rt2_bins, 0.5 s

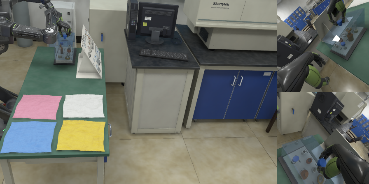R 478 -11 994, 0 0 -100, 99 15 0, 22, tips 15 27 124, 24 63 125, 6 65 126, -10 43 56, -22 42 51. L 448 258 982, 0 0 -100, -81 59 0, 42, tips 15 -18 124, 24 -75 125, 6 -76 125, -10 -40 66, -21 -40 59. Base. Camera 217 -2219 1918, 33 77 -55, 94 -34 9

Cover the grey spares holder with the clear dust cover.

0 129 127 126 128 128 128 235 128 128 128 128 128 128 128 128 128 128 128 128 128 128 128 128 128 128 128 128 128 142 128 128 128 128 128 128 128 128 128 128 128 128 128 128 128 128 128 128
